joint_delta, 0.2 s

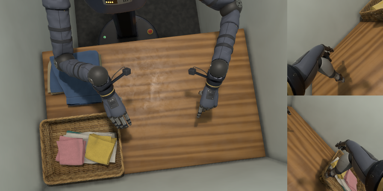R joints 48 13 -36 109 20 -92 28, 591 -38 263, 23 7 -97, 92 30 24, 96, tips 15 -12 123, 21 106 124, 4 106 125, -13 107 122, -27 103 103. L joints 34 57 -30 103 55 -56 13, 599 320 173, 20 -6 -98, -94 27 -21, 72, tips 15 13 123, 16 -105 124, 6 -43 74, -10 -40 66, -21 -39 59. Torso joints 721. Base. Camera 617 47 1169, -9 1 -100, 13 99 0

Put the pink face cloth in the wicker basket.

R509497472504502501523500t500500500i500500500m500500500r500500500l500501499 L498500500500499502500499t500500500i500500501m500500500r500500500l500500500 T502 B500500500
